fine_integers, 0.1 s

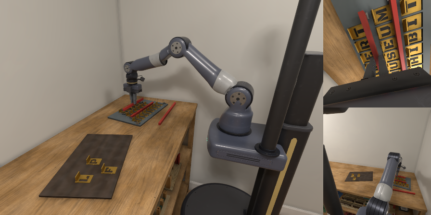R 670 -114 55, 0 -2 -100, -99 14 0, 11. Base. Camera 158 847 468, 29 -88 -39, -95 -32 1
67026,-11386,5507,20538,-23593,163,1100,0,0,0

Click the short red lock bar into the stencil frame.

67057,-11465,5106,20786,-23889,874,0,2,-3,-2
